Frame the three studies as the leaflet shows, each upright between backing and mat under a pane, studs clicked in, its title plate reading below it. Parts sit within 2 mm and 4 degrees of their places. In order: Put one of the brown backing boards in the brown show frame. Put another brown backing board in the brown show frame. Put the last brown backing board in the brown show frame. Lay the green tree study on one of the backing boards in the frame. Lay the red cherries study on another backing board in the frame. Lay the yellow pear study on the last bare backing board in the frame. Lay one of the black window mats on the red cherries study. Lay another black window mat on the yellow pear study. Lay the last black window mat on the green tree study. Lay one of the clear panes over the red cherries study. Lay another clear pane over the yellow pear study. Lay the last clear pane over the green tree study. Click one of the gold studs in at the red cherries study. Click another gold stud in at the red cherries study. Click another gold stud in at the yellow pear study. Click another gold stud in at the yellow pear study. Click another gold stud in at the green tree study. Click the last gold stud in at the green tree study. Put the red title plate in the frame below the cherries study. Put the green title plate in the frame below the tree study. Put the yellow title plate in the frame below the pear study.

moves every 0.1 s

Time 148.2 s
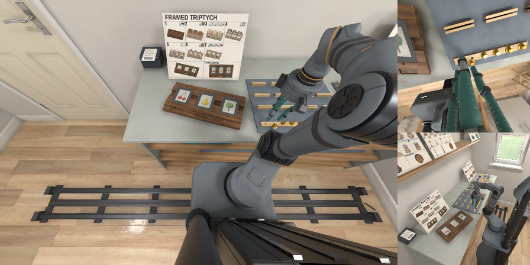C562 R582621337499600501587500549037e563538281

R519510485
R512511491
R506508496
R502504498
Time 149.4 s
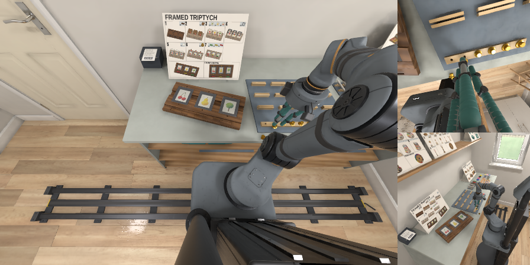C562 R588626332500600500587500549025e564538280

R502512498
R502514498
R501512499
R500508500
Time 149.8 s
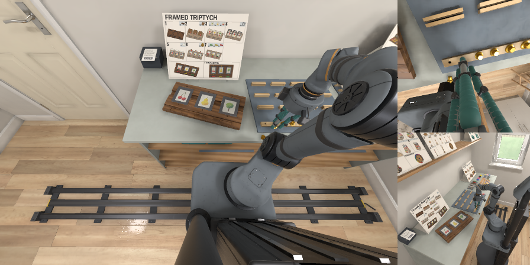C562 R589631331500600500587500549025e564537281

R500505500
hold
hold
R500500500
R500500500500500500481
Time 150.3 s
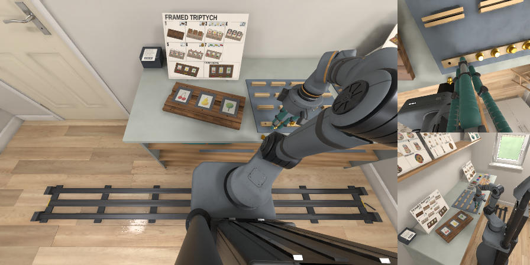C562 R589632331500600500587500549025e564537281

hold
hold
hold
hold
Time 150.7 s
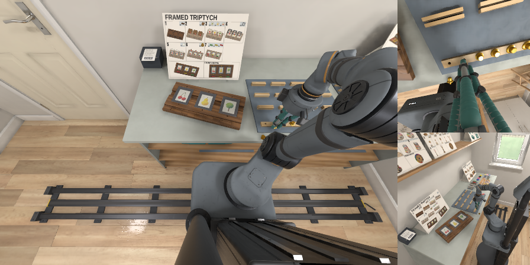C562 R589632331500600500587500549014e564537281

hold
hold
hold
hold
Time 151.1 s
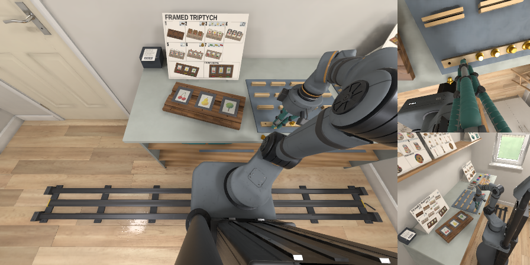C562 R589632331500600500587500549013e564537281

hold
R500497500
R500493500
R500489500
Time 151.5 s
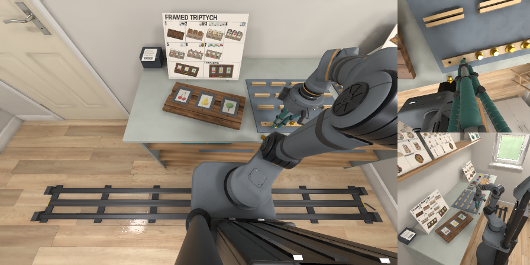C562 R589630331500600500587500549013e564537281

R499485501
R492481505e503500496
R483479510e505500498
R472480517e501500504
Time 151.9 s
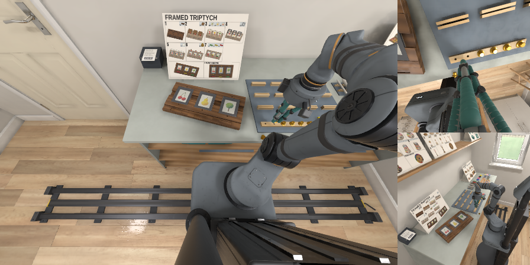C562 R584622334500600500587500549013e565538279

R463483523
R456487526500501501500
R455490525500503501500
R455492524500504501500
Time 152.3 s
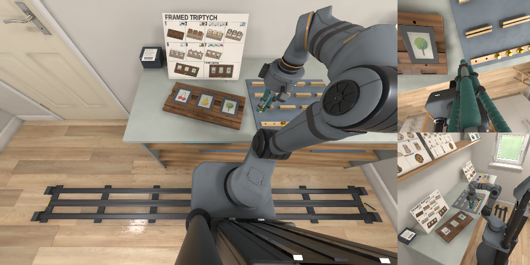C562 R566616345501600500589500547013e562537285

R454494524500504501500
R453495523500504501500
R453495521501505501500
R452496520501505501500
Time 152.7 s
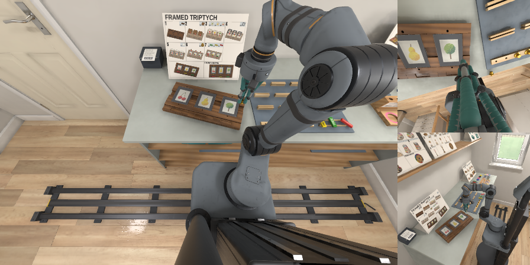C562 R545614355500600500592500540013e556537295

R451498519501505501500
R451499517500504500500
R451499514500504501500
R450500512501505501500
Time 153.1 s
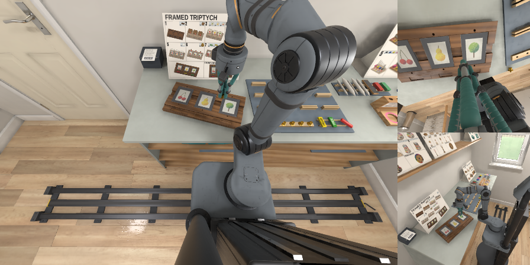C562 R524613362501600499594500534013e546536306

R449501511501505501500
R448502509501505501500
R448504507500504501500
R449505504500504501500
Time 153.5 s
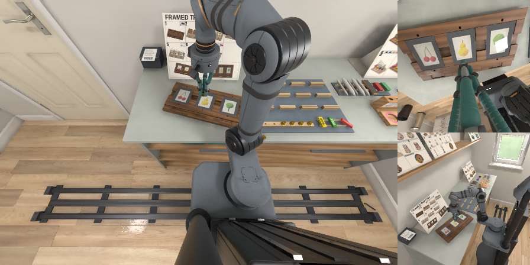C562 R505614365501600499596499528013e533537314

R449507502501504501500
R450509500501504501500
R453511499501503501500
R461514499
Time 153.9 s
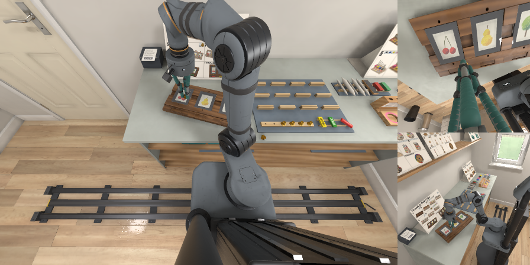C562 R481619365501600500598499522013e519540319

R470515499
R480515499500500501500
R489514500
R496510500
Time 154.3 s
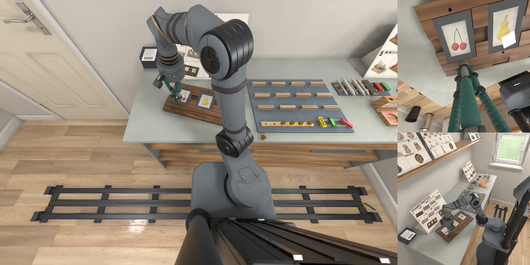C562 R473625365501600500598500522013e512541322

R499504500
hold
hold
R500504500
R500507500
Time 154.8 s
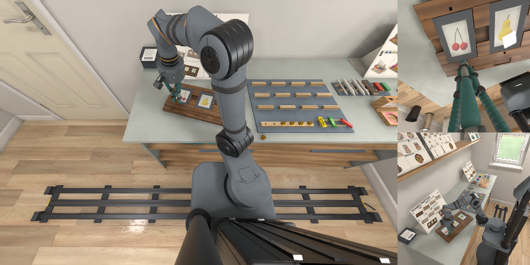C562 R473626365500600500598500522013e512542322

R500507500
R500506500
R500506500
R500507500
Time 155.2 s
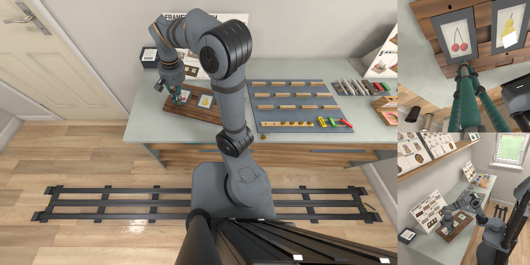C562 R473629365500600500598500522013e512542322

R500507500
R500506500
R500505500
hold
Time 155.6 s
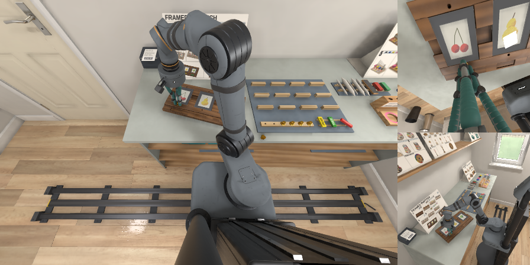C562 R473631365500600500598500522013e511542323

hold
R500502500
R500499500
hold
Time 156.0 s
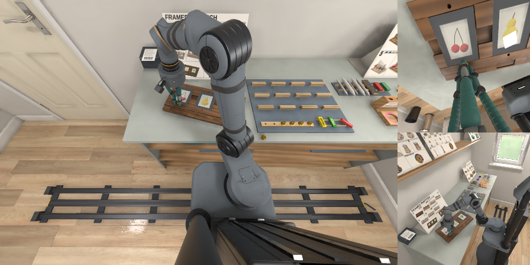C562 R473630364500600500598500522013e512542322

hold
R500498500500500500514
R500498500500500500513
hold
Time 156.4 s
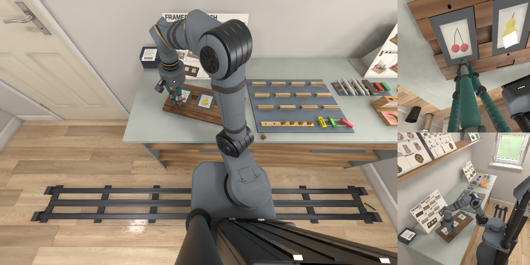C562 R473630365500600500598500522021e512542322

hold
R500501500
hold
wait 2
R500497500
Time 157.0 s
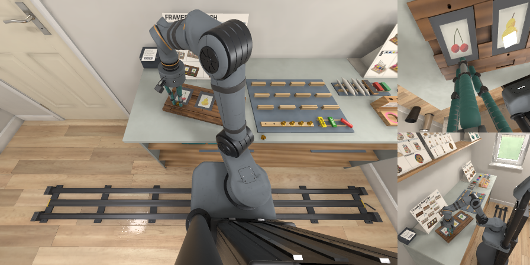C562 R473630365500600500598500522026e512542322

R500494500
R500492500
R502491500
R513487501500499500500
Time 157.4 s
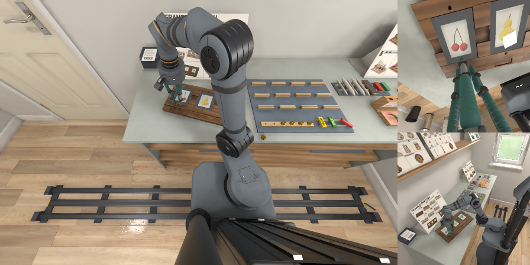C562 R473627364500600500598500522026e512541322

R527485503500497500500
R542486504500495500500
R550489504500494500500
R553492503500494500500
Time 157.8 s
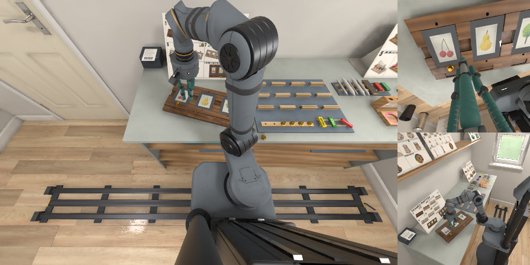C562 R489621366499600500596500528026e524539318

R554494501499494499500
R554496500499493499500
R554497498500493499500
R554497495500493499500
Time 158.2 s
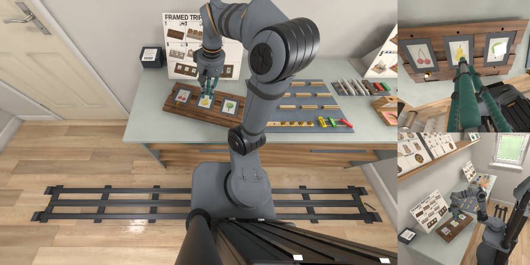C562 R512619366499600500593501538026e538537312

R554497493500493499500
R553498492499494499500
R554499490499494499500
R553499488500495499500
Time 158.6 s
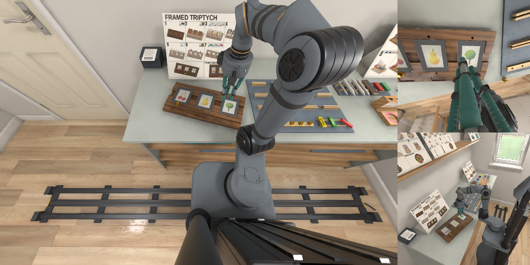C562 R536618362499600500588501547026e550536305

R552500486500496499500
R552500484
R551501483
R551501481
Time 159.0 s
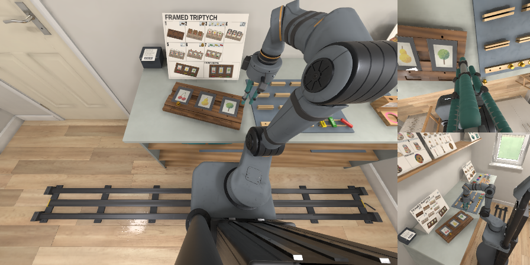C562 R558618356499600501587500550026e558536296

R550502480
R549503479
R549503478
R547504477
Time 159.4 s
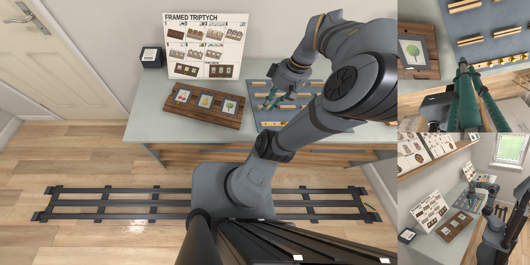C562 R579619346499600500587500550026e565537289

R545505477
R539506480
R533507483
R524508487
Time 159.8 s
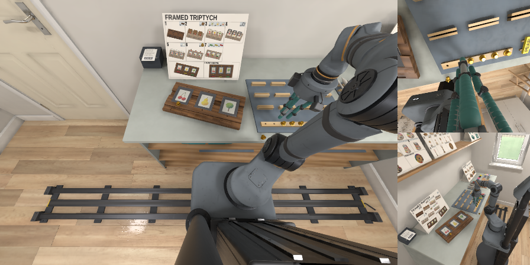C562 R596622337499600500587501550026e570537286

R516508491
R508506496
R502503499
R500501500
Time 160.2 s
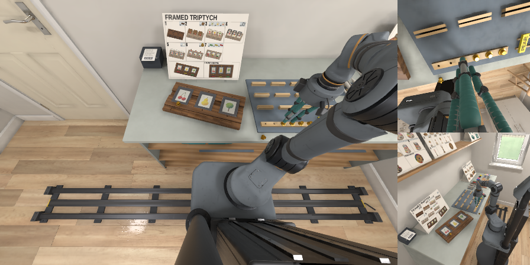C562 R601624335500600500587500550026e571536286

hold
hold
R500508500
R500516500
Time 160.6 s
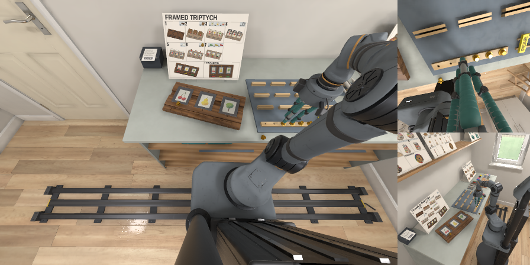C562 R601626335500600500587500550026e571536286

R500517500
R500513500
R500508500
R500505500
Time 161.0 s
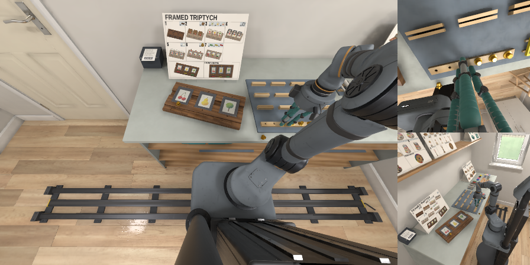C562 R601631335500600500587500550026e572536288

hold
hold
R500500500500500500481
hold
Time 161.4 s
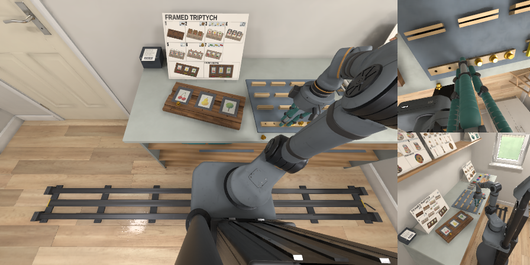C562 R601632335500600500587500550024e572536288

hold
hold
hold
hold
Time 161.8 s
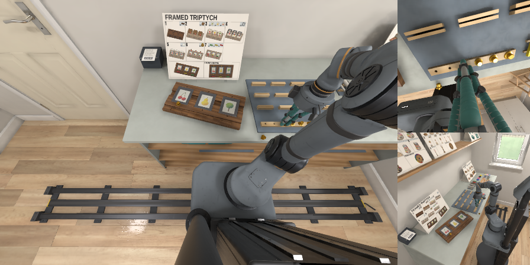C562 R601632335500600500587500550014e572536288

hold
hold
hold
hold
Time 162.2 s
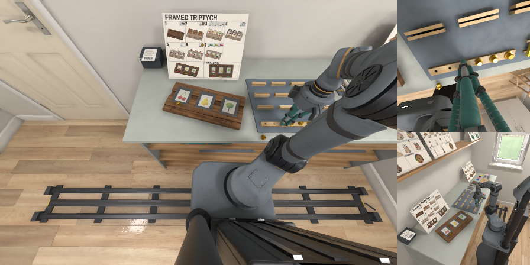C562 R601632335500600500587500550013e572536288

R500496500
R500492500
R500489500
R498487501
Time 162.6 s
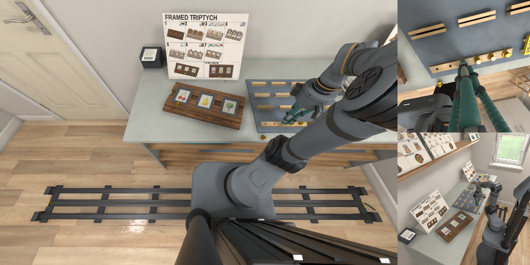C562 R601628335500600500587500550013e572536287

R489485506500501500500
R477485512500502500500
R465487518500502500500
R457490522499502500500
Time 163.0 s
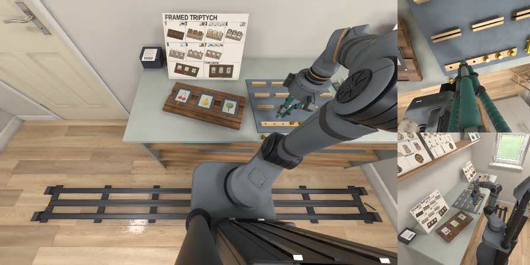C562 R589622341500600500588500547013e568537287

R453492524500503500500
R452495524500503501500
R451496524500503501500
R452496525500503501500
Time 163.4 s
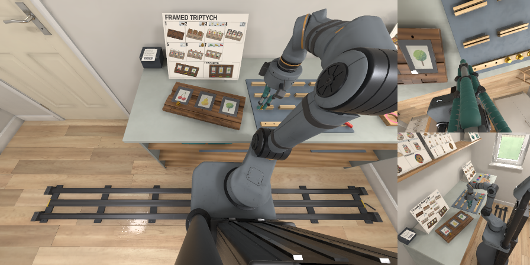C562 R569620351501600499590500543013e562537293

R451497525500504501500
R452498524501504501500
R452498524501504501500
R452498525501504501500
